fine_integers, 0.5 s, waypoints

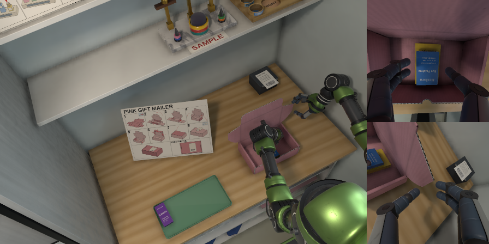R 638 -210 168, 60 31 -74, 77 -45 44, 32, tips 0 -25 145, 12 24 147, -12 24 146. L 573 -18 84, 22 -5 -97, -8 -100 3, 69, tips 0 44 145, 12 -43 147, -12 -43 147. Base. Camera 14 487 1411, 55 -13 -83, -42 -90 -14
63791,-21049,16826,23636,15913,11009,3180,0,-2487,14507,1152,2386,14675,-1151,2420,14633,57325,-1838,8367,30776,-1142,3473,6945,0,4381,14519,1151,-4267,14714,-1151,-4280,14669,0,0,0

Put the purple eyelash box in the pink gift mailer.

63796,-20962,16836,23630,15913,10994,3208,0,-2511,14513,1151,2393,14605,-1152,2348,14603,56254,12357,12014,28708,-1895,1437,5193,0,3539,14513,1152,-3658,14634,-1151,-3686,14661,-6,6,2
